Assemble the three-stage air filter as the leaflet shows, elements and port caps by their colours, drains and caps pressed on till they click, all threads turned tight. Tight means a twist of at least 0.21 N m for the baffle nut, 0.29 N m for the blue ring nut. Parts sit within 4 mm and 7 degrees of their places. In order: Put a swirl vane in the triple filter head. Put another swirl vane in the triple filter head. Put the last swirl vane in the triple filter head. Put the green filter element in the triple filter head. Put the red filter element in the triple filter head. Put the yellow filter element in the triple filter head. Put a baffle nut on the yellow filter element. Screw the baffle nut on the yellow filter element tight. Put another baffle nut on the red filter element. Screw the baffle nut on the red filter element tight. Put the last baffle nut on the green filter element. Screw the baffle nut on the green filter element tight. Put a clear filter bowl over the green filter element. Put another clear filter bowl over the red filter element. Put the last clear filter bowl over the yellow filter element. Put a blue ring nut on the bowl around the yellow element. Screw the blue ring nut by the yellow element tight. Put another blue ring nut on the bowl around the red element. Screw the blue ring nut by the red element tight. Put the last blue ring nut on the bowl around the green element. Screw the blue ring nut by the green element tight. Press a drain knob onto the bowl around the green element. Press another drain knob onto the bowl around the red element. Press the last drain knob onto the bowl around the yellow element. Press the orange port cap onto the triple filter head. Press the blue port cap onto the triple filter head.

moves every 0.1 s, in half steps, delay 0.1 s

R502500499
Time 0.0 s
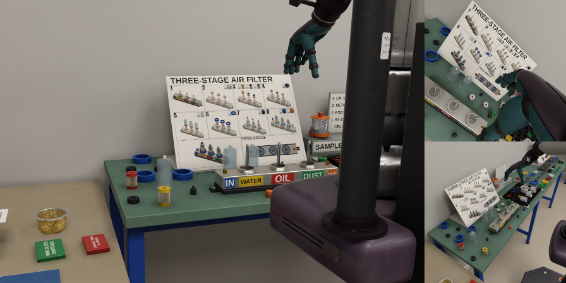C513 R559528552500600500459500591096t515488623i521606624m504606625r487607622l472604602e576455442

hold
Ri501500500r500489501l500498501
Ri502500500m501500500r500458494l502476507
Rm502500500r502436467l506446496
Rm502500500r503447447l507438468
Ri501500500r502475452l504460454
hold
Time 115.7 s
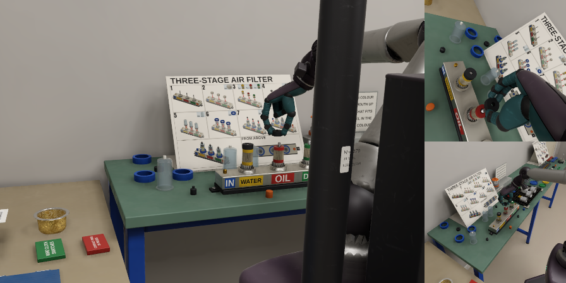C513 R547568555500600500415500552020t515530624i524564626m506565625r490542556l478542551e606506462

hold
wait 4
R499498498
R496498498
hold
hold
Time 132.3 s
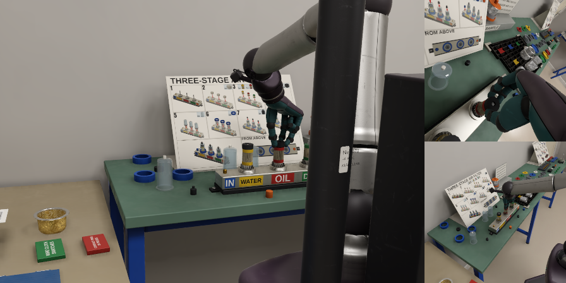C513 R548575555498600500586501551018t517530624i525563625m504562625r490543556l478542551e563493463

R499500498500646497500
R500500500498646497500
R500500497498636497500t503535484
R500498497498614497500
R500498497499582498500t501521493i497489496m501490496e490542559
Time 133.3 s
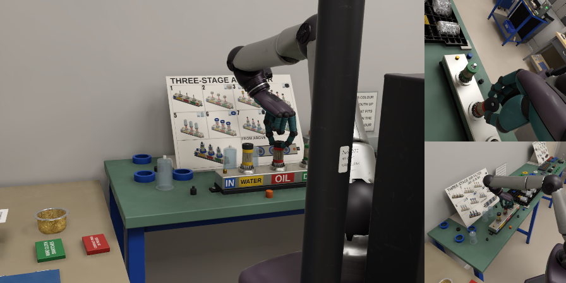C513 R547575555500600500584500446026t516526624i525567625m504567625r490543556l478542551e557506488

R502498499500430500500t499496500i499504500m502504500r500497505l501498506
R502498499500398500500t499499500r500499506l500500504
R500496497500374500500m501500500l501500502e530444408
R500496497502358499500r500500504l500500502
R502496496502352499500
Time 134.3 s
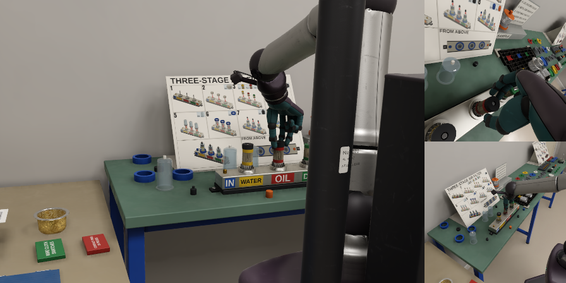C513 R547575554500600498546502589034t515522624i524572625m506571625r490540566l478540559e566490452

R503496500503396500500e527496464
R504496502503404500500
R504496502504408502500
R504498502502406503500e583514516
R504496502502396503500
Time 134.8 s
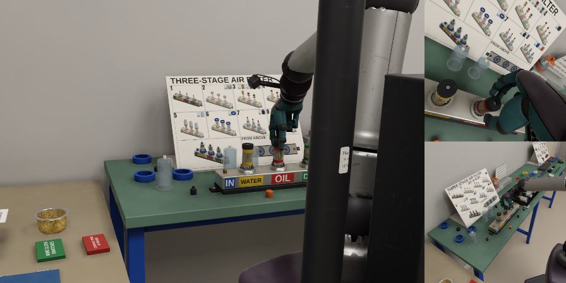C513 R547576554501600498480502598034t515522624i524572625m506571625r490540567l479539560e573490449

R504494502502384503500
R504492502502370506500
R504490502502358506500e672612605
R504492502501352504500e644630627
R504496502501350504500
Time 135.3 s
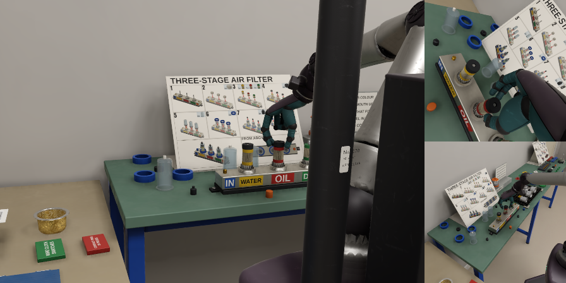C513 R547575554502600500411501546034t515522624i524572625m506571625r490540567l479539560e604505464

R503500500500348503500
R503502500497350502500t500505500i500495500m500495500
R502502499496370501500
R502502499496394501500i500495500m500495500
R500500497497432500500t500504500i500495500m500495500
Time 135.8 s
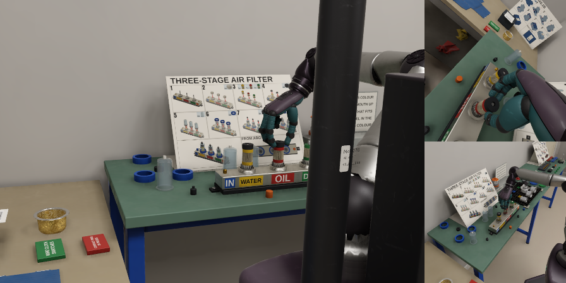C513 R548575555500600501411500455025t515526624i524567625m506566625r490540567l479539560e606526490

R500500497497462500500t500504500i500495500m500495500
Rt500501500i499497500m501500500
Rt501512497i498494498m500495497r500500498l500500499
Rt502526490i498487495m500488494r500500497l500500497
Rt504537483i497481493m499481491l501500497
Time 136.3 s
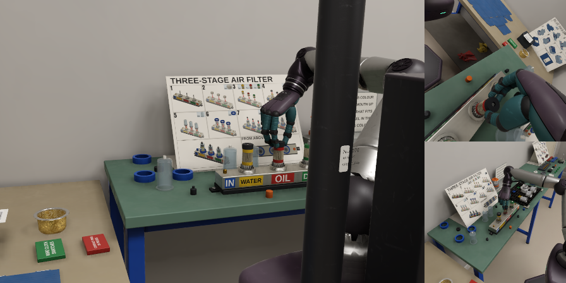C513 R548575555500600500419500441020t516529624i524564625m506564625r490540565l479539559e603528494

R500498497500502500500t503530488i498485495m499485494r500500497
R499498496500520500500t502524491i498487496m499487495r500500497l501501497
R499498496500544500500
R500498497502578499500m500488495r500500497
R500498497502606499500r499500497l500500498e541440403
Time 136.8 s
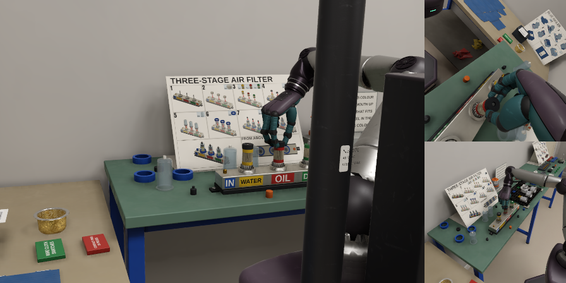C513 R548575555500600500409500458019t515529624i524564625m506564625r491540561l479540555e606525490

R500498497500626500500t504528489i497486495m500486494l500500498
R500498497501636502500t504532486i497484494m499484493r500501497l500500498
R500498497501640502500t505535484i497482493m499483492r500501498l500501498
R499498496501642502500r500501498
R500500497503642500500r500501499
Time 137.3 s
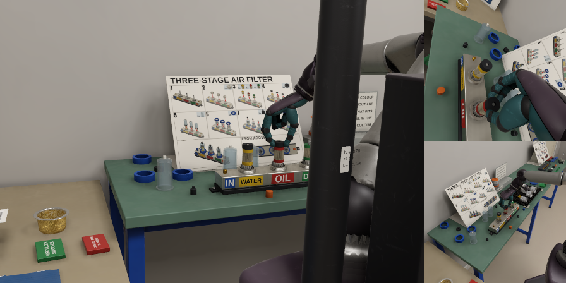C513 R548575555501600499411501545018t514530624i525563625m505563625r490541557l479541552e605507465

R499500496503640500500m500483492l500501499
R500500497503630500500
R500500497503618500500r499501499
R500498497503608500500
R500498497503600500500
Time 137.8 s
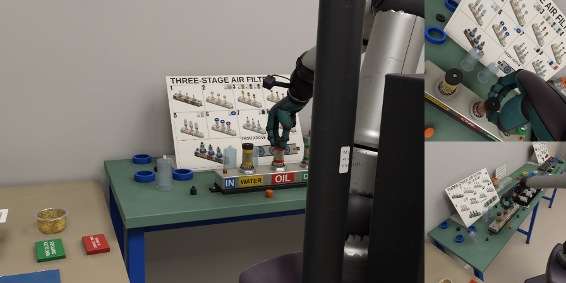C513 R548575555500600499478501597018t514530624i525563625m505564625r490542556l478542551e575490449

R500498497502598499500
R500498497502598499500
R500498497502604499500
R500498497502616496500e482510559
R502498499502628496500
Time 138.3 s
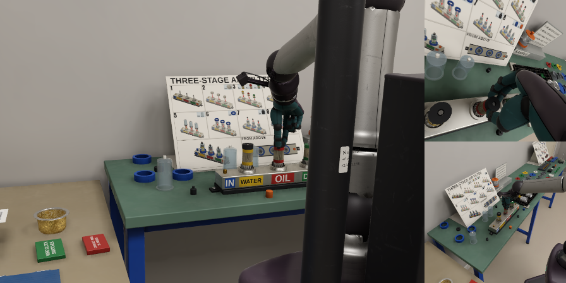C513 R547575554498600499545502589018t514531623i525564625m505564625r490542556l478542551e565490451

R500498500502638496500t507534484r500501500
R500498500500642497500
R502498499500642497500
R502498499499642496500e463558619
R502498499498642497500
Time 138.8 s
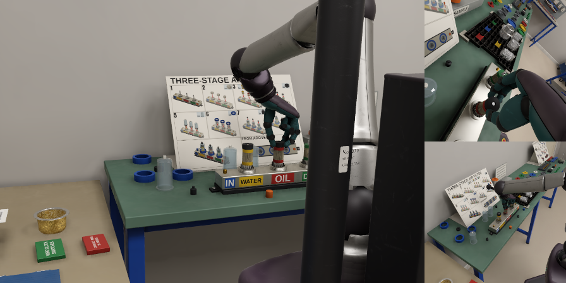C513 R547575555499600501599501514018t515530624i525563625m505563625r490543556l478542551e560497472

R502498499498634497500
R500498497498614497500
R500498497499584498500t503522492i497489496m500490496
Rt500504499i499498499m500498499
R502498499498518501500t500498500i500502500m500502500
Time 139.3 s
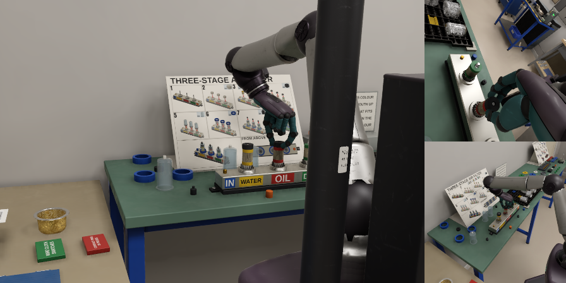C513 R547575555500600501584500445020t515529624i525564625m505563625r490543556l478542551e555506487

R500498497498498501500t500497500i501504500m500504500
R500498497497482500500t501493500i500507500m500507500r500499501l500499501
R500498497499462498500i499507500m500507500r500500503e508484481
R500498497500434500500t500496500i499504500m501504500r500499504l500499504
R502498499500402500500i499501500r500497504l500499503
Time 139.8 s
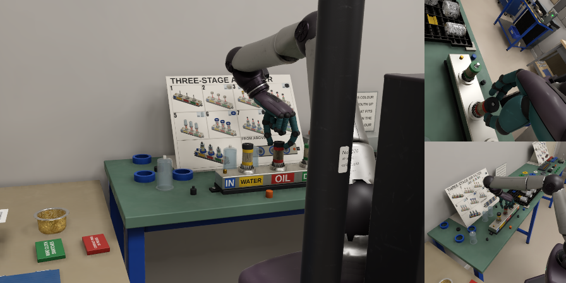C513 R547575555500600500591500459035t516522624i525572625m506572625r490542559l478541552e556504485

R502498499500374500500t499501500r500498506l501499506
R502498496500358500500e538442392
R500498497500350500500r500500504l501499504
R502498496502348499500l500500502
R499498496502352499500
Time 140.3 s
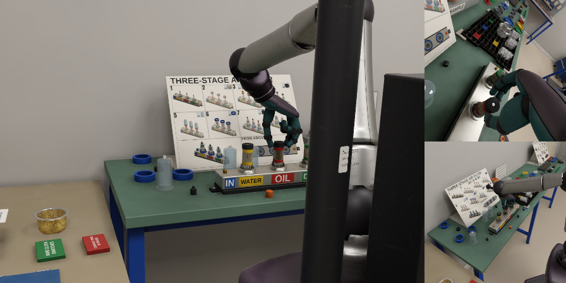C513 R548575555499600499587501549034t515523624i524572625m507572625r490540565l479539559e563493465

R501498494502364499500r500500501l500500501
R499498496503376500500
R502496499503388500500
R504496499504398502500
R506496501504404502500e535500480
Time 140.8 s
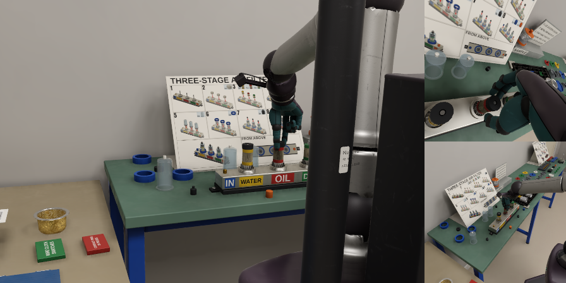C513 R547576554500600498520502598034t515523624i524571625m507572625r490540566l478539560e567489449

R504496502504408502500
R505496504504406502500
R502496503502396503500e615528535
R502494503502384503500
R504492502501370504500
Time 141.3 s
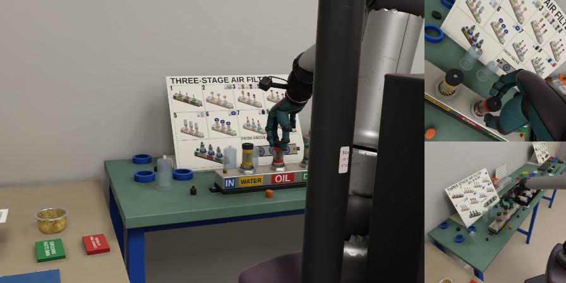C513 R547576554502600499453502588034t515523624i524571625m507572625r490540566l478539560e583492452

R504490502501360504500
R504492502501352504500
R504496502501350504500
R503500500498348504500
R503502500497348502500t500502500i500498500m500497500
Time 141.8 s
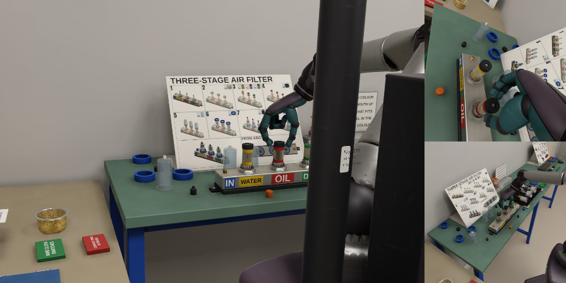C513 R548575555501600501400501508034t515523624i524571625m507572625r490540566l478539560e608514474

R502502499497366502500t500504500i500496500m500496500
R502502499496390501500
R500500497497428500500t500503500i500496500m500496500
R500500497497460500500t500503500i500496500m500496500
Rt500503500m500496500
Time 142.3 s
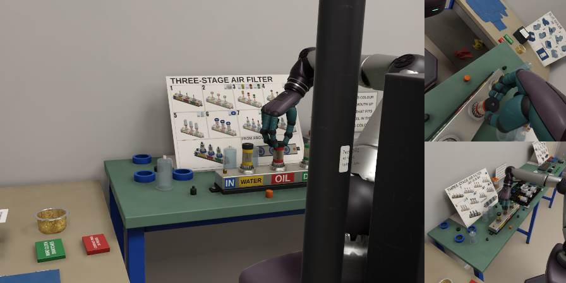C513 R548575555500600501418500442025t515527624i524566625m506566625r490540566l478539560e603527493

Rt500498500i499496500m500501500
Rt501509498i499496499m500496498r500500499l501500499
Rt502524492i498490497m499489496r500500497l501500497
Rt503530489i498487496m499486495
R500498497500518500500t502524492i498489497m499489496r500500497
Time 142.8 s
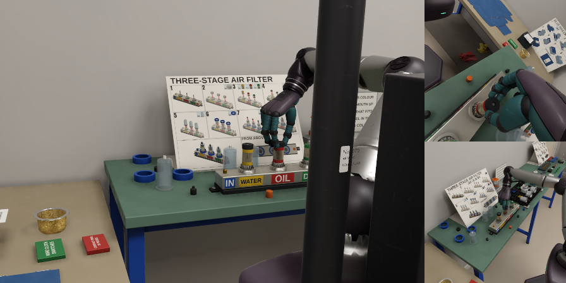C513 R548575555500600500420500440020t516529624i524565625m506564625r490540564l479539557e603527494

R500498497500540500500t502524491i498488496m500489495r500500497l501500497e524486469
R500498497502574499500
R500498497502602499500r500500497
R500498497500624500500r500500497l500500498
R500498497501634502500t503528489i498487495m500487494l500500498
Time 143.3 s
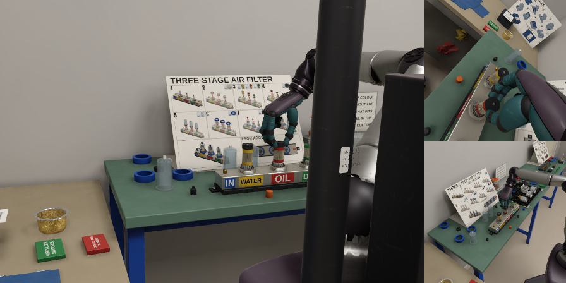C513 R548575555501600500401501486020t515529624i524564625m506564624r490540560l479539554e608519481

R500498497501640502500t504531487i498485495m499485494r500501497
R500500497501640502500t505534485i498483494m499483493l500501498
R500500497501640502500t505533485i497484494m499484493
R500500497502640499500t504526490i498489496m500488495r500501499
R500500497502630499500t504528489i497488496l500501499
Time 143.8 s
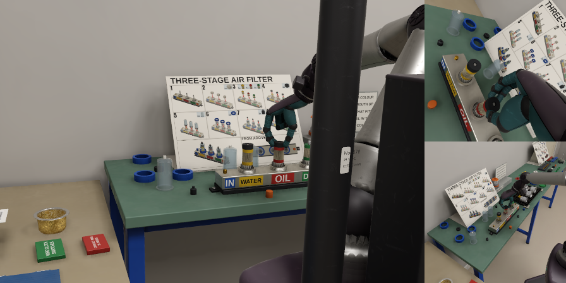C513 R548575555500600499432501573019t514530624i524564625m506564624r490541557l479540551e593497457

R500500497503618500500t505531487i497486495m500486494r499501499
R502500496503606500500t506534484i497484494m500484492r499501499
R500498497503598500500r499502499l500501500
R500498497502596499500
R500498497502596499500t506533485i497483494m499483493
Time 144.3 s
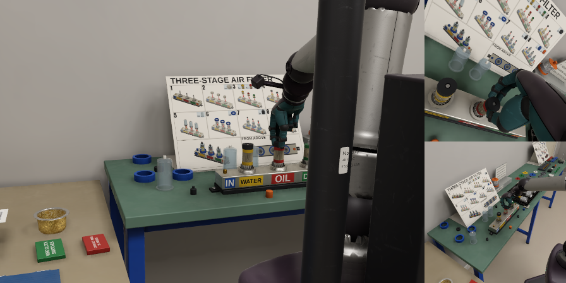C513 R547575554499600499500501600019t513531623i524564625m507565624r490543556l478542551e568489447

R502498499502594499500
R502498499502588496500e487504535
R502498499502576496500
R502498499500562497500
R502498499500550497500t507531486
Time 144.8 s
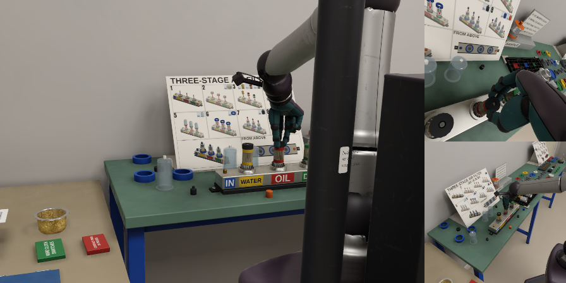C513 R547575554499600500554500584019t513531623i524564625m506565625r490543556l478542551e565490453

R502498499499544498500t506524491i498487496m499486495
R502498499500540500500t505522492i498488496m499487495
R502498499500540500500t505524491i497487496
R503498498500540500500t506528488i497485494m499485493
R503498498500540500500t508532486i497483494m500483492
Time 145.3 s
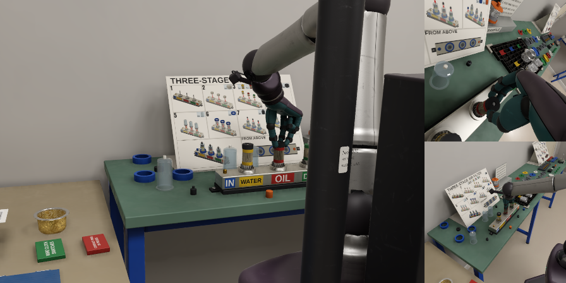C513 R547575555500600500576500565019t514530623i524564625m505565625r490543556l478542551e563492459

R503498498500536500500t507533485i497482493m500483492
R503498498500528500500
R502498499500522500500t508533485
R503498498500516500500
R502498496498514501500
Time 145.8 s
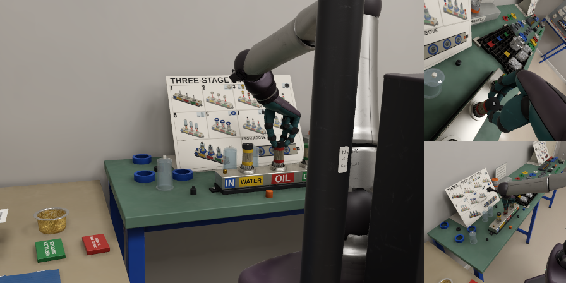C513 R547575555500600501587500550018t512531623i525563624m507565625r490543556l478542551e562493464

R502498496498514501500
R503498498500514500500t511533485m499482492
R502498496500514500500
R502498496500514500500
R502498496500514500500
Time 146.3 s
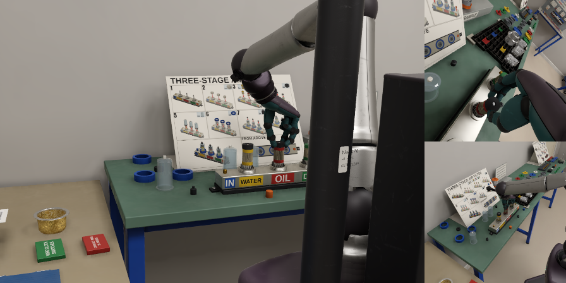C513 R547575555500600501591500542018t512530623i525563624m507565625r490543556l478542551e561494466

R502498496500514500500
R502498496498514501500t512534485
R502498496498514501500
R503498498498514501500
R502498496500514500500
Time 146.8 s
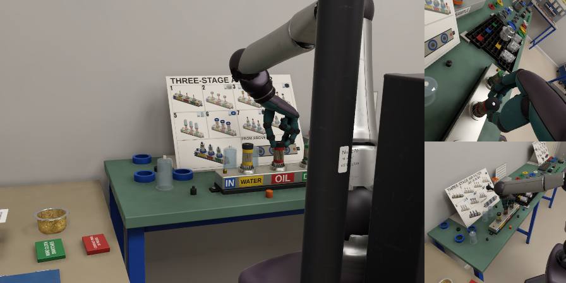C513 R547575555500600500594500533018t513530623i525563625m507565625r490543556l478542551e560495468

R502498496500514500500
R502498496500514500500
R502498496500514500500t513534484
R502498496500518500500
R503498498500524500500
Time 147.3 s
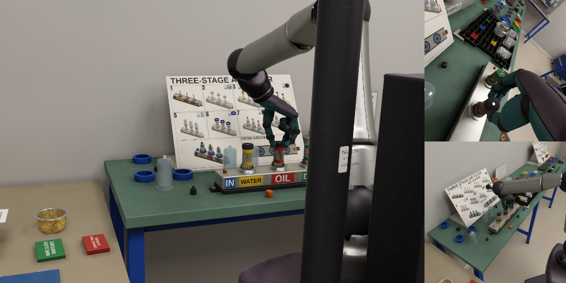C513 R547575555500600501597500525019t513530623i525563625m507565625r490543556l478542551e559495470

R502498499498528501500
R502498499500496500500
hold
hold
hold
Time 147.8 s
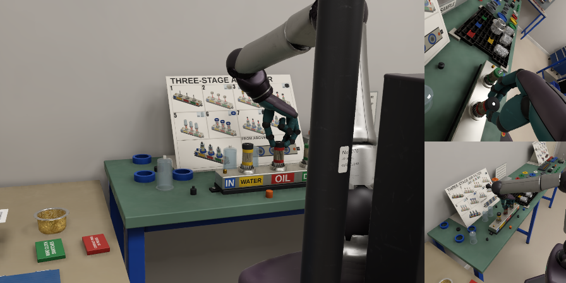C513 R547575555500600500597500523019t515530624i525563625m507564625r490543556l478542551e559496470

hold
R502498499500496500500t508524491i497488496m499488495
R502498499500494500500t502506499i499497499m500497499
Rt500498500i500502500m500501500
Rt500497500i500504500m500504500
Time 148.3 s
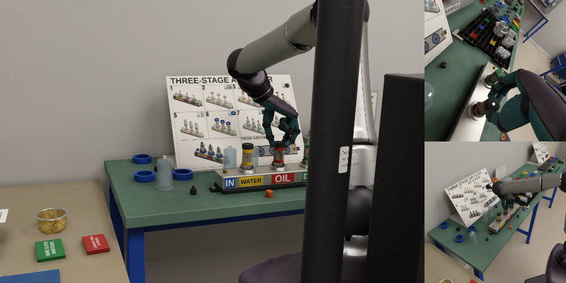C513 R547575555500600500597500526021t514528624i525564625m507565625r490543556l478542551e559495470

Rt501493500i500507500m500507500r500500501l500500501
R500500497t501492500i499509500m500508500r500498504l500498504
Rt501494500i499505500m500504500r500499503l500499503
Rt500498500r500498506l501498505
R502496499l500500503
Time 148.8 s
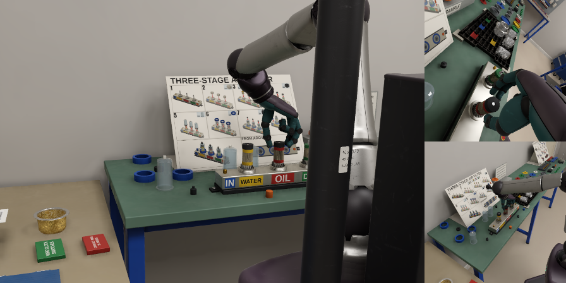C513 R547575555500600500596500526037t515521624i524573625m507573625r490541560l478540554e559495469

R500480500i500499501r500500504l500500503
R493460501501498502500t500500501i500501501m499501501r500500502l500500502
R465436510500488500500r500500502
R429422519500474500500t500498500m500502500r500500502l501500501
R389426533500466500500r500500502l501500501
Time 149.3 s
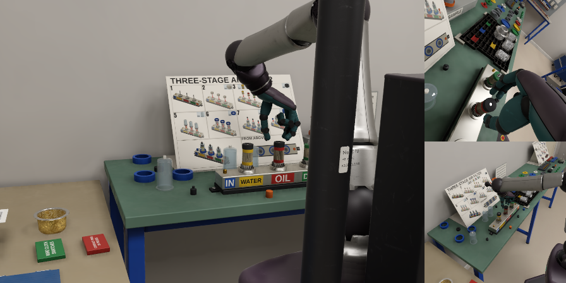C513 R543567556500600500595500531038t515520625i524573626m506574626r490541565l478540558e558495469

R361438542500460500500t500498500i500502500m500502500
R344452547500458500500e452536562
R336460549500456500500t500498500i500503500m500502500l500499501e444544568
R334466550500454500500
R333468549501452502500t500497500i500502500m500502500
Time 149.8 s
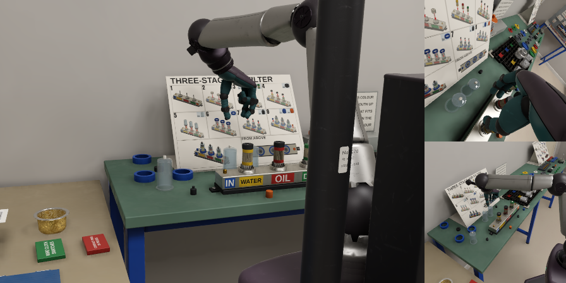C513 R513557566501600500582500557044t515518624i524576626m506576625r490540566l478539559e549502480

R333470549501454502500
R336470549501456502500t500497500i500502500m500502500l501500500
R355478544501462502500m500502500
R375488538501466502500
R393494532501470502500
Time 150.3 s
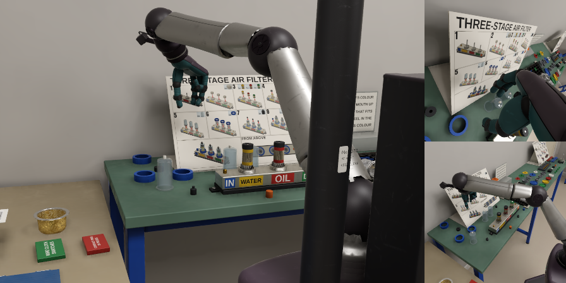C513 R481552576500600499562500578049t515515624i524578626m506579625r490541566l479539560e528517491

R405518528501470502500i499501500m500501500
R411558526501470502500
R429602522502476499500
R458636515502484499500i500501500
R482652506e532500521
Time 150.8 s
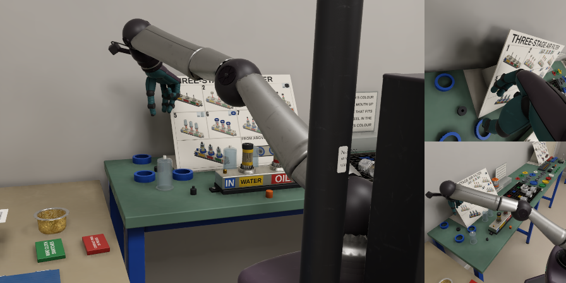C513 R464565581501600500547500588050t515514624i523579626m506580625r490541566l479539560e516530495

R497654500e536498523
R503640498e524508522
R502612496e513514517
R503576498e506514511
R503540498
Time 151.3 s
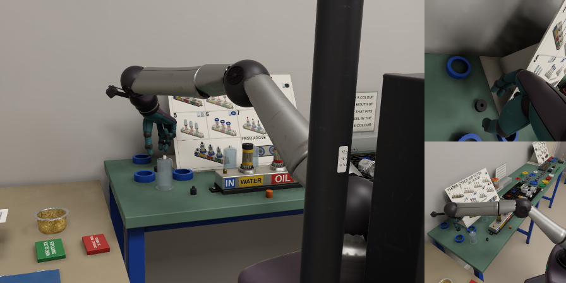C513 R464591581501600500546500589050t515514624i523580626m506580625r490541566l479539560e521531498

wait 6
R504498499
hold
hold
hold
R503508500
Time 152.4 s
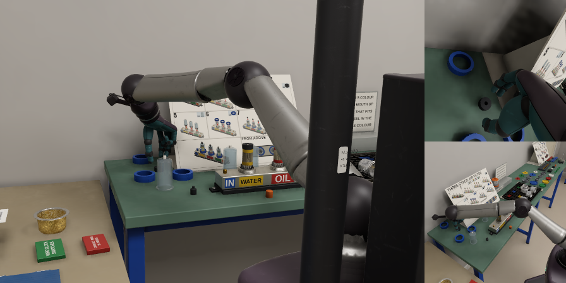C513 R464593581501600500546500589050t515514624i523580626m506580625r490541566l479539560e522531499

R503518500
R503532500
R504540499
R504538499
R502530499t500505500i500495500m500495500
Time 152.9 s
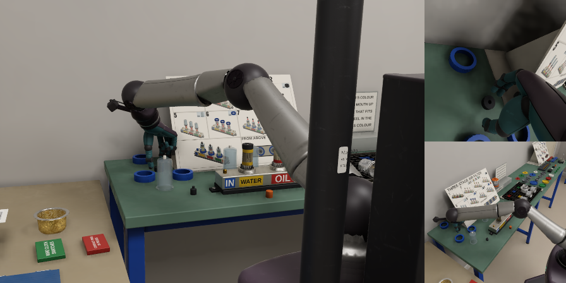C513 R464599581501600500546500589050t515514624i523580626m506580625r490541566l479539560e521532499

R502518499501502502500
R502508499501504502500t500505500i500495500m500495500
R503502498500506500500t500504500i500494500m500495500
R503498498500508500500t500504500i500494500m500495500
R503498498500508500500t500504500i500494500m500495500
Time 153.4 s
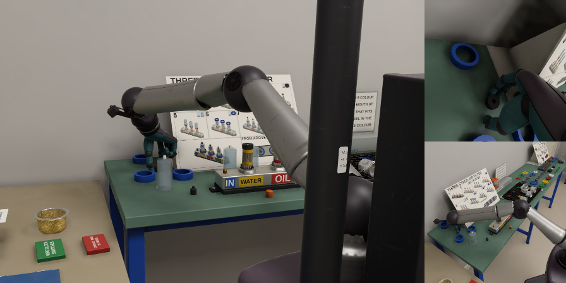C513 R464601581500600500548500588036t515521624i523572626m506572625r490541566l479539560e520534500

R503498500500508500500t500504500i500494500m500495500
R503498500500506500500t500504500i500494500m500495500
R503498500500506500500t500504500i500494500m500495500
R503498498500506500500t500505500i500494500m500495500
R503498498500508500500t500505500i500494500m500495500
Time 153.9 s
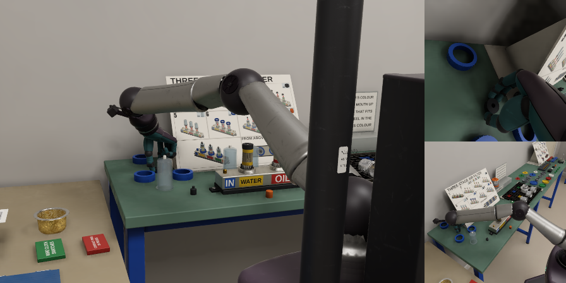C513 R464601581501600500552500585024t515526625i524563626m506565626r490541566l479539560e519535500

R502498499500508500500t500502499i500498499m500499499
R502498499500508500500t501510497i499495498m500496498r500500499l500500499
Rt502519494i499492496m500493496r500500497l500500497
Rt502524493i498489496m499490496l501500497
Ri498488496r500500497
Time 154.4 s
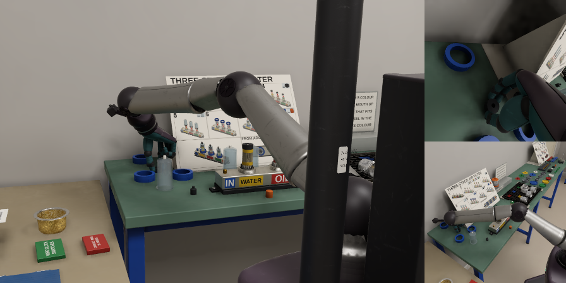C513 R464601581501600500556500583020t515528624i524562625m506564625r490540564l479539557e518537500

Rm499490496r500500497l501501497
hold
Rr500500497
R503496500r500501497l500500498
R503480500
R503456498r500501497l500500498
